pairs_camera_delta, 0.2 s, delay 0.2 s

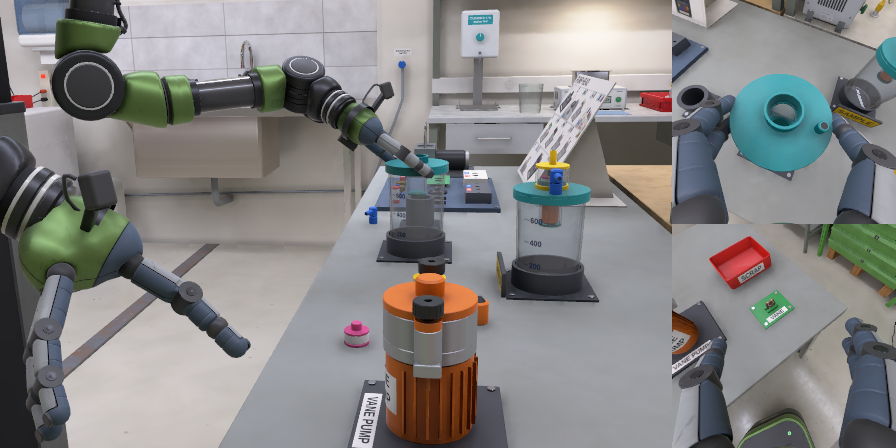R -134 106 499, 55 77 -33, -69 19 -70, 126, tips 0 -75 146, 12 74 147, -12 74 147. L 132 -98 1174, 79 55 28, 19 21 -96, 98, tips 0 58 145, 12 -58 147, -12 -56 147. Base. Camera 351, -2 -97 -25

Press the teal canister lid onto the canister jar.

R: position x=+0 y=+0 z=+0 | L: position x=+0 y=+9 z=+2 rotation rx=+0.0 ry=+0.0 rz=-0.1 grip=-15 thumb thumb_x=+0 thumb_y=-12 thumb_z=+1 index index_x=+0 index_y=+12 index_z=+1 middle middle_x=+0 middle_y=+9 middle_z=+1 | base forward=+0 left=+0 turn_left=+0.0
